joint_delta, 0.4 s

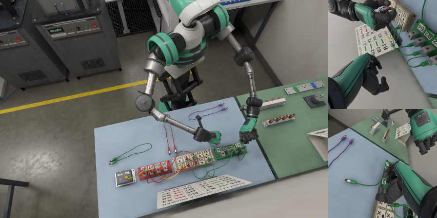R joints 51 55 -59 86 95 -57 -40, 501 -219 964, -7 4 -100, 51 86 0, 17, tips 17 24 106, 17 70 108, 6 44 74, -10 40 66, -21 39 60. L joints 63 10 -66 61 70 -26 -85, 671 -101 1064, 85 -15 -50, 17 98 1, 15, tips 17 -26 106, 17 -68 108, 6 -43 74, -10 -40 66, -21 -39 59. Torso joints 383. Base. Camera 616 -643 2021, -39 27 -88, 62 78 -3

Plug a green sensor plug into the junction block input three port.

R503359497235640300337501t500500500m500500501r500500500l500500499 L500501500501499500502499t500501500i500500500m500500500r500500500l500500499 B500500500
